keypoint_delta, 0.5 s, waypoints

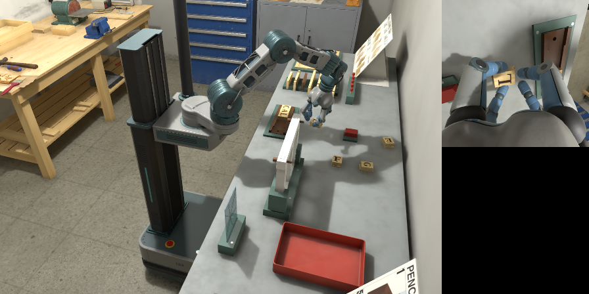R 373 878 1378, -21 97 13, -24 -18 96, 36, tips 0 -34 158, 18 0 153, 0 21 153, -35 0 158. Base. Camera 1758, -2 60 80, 100 3 0

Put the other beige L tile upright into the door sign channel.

R360499518516499499510509467t500509497i500500500m500499500r516500495 B500500500
